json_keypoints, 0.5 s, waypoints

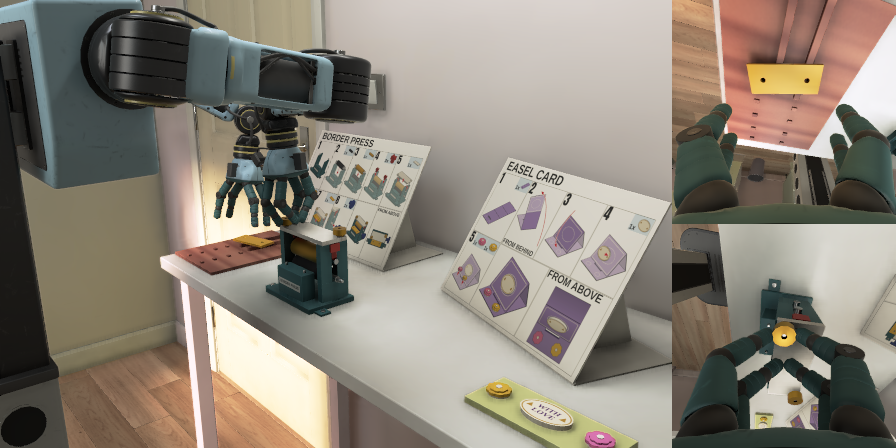R 424 44 148, 1 -12 -99, 99 16 -1, 20, tips 19 -18 131, 19 18 131, -19 7 128, -19 -8 128. L 467 326 85, -18 -4 -98, 24 -97 0, 109, tips 19 62 131, 19 -63 131, -19 -63 131, -19 63 131. Base. Camera -228 -994 479, 57 78 -27, 80 -60 -3
{"right": {"points": [422.9, 58.6, 267.4, 404.8, 41.3, 148.4, 444.1, 47.7, 148.1], "thumb": [18.6, -17.6, 130.9], "index": [18.6, 18.4, 131.2], "middle": [-18.6, 7.5, 127.9], "ring": [-18.6, -8.4, 128.0]}, "left": {"points": [488.7, 331.3, 203.3, 481.8, 264.0, 85.2, 451.4, 388.9, 85.7], "thumb": [19.0, 62.2, 130.9], "index": [18.6, -62.6, 131.0], "middle": [-18.6, -63.0, 131.1], "ring": [-18.6, 62.8, 131.1]}, "base": [0.0, 0.0, 0.000]}

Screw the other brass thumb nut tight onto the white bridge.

{"right": {"points": [419.4, 60.0, 267.5, 400.3, 65.7, 148.5, 410.2, 43.0, 148.4], "thumb": [18.5, -9.9, 129.0], "index": [18.6, 6.5, 127.1], "middle": [-18.6, 6.5, 127.6], "ring": [-18.6, -7.8, 127.6]}, "left": {"points": [488.5, 331.6, 203.3, 482.3, 264.3, 85.1, 450.8, 389.0, 85.7], "thumb": [19.0, 62.4, 130.9], "index": [18.6, -62.5, 131.1], "middle": [-18.6, -62.3, 131.0], "ring": [-18.6, 62.4, 130.8]}, "base": [-0.4, 0.1, 0.000]}
